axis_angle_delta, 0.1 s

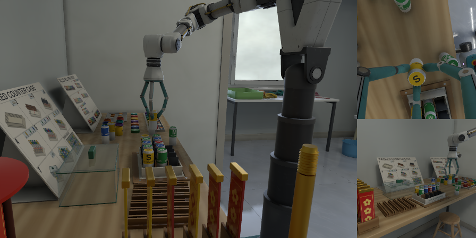R 452 -320 128, 1 0 -100, -66 75 0, 27, tips 0 -20 198, 17 10 199, -17 10 199. Base. Camera 619 742 349, -25 -95 -21, -97 25 2

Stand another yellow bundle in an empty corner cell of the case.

position: -1.3 7.4 1.5; rotation: 0.33 0.94 0.04 0.3; gripper: 1.2; thumb: 0.0 1.4 -0.4; index: -1.9 -1.1 -0.7; middle: 1.9 -1.1 -0.7
base: 0.0 0.0 0.0
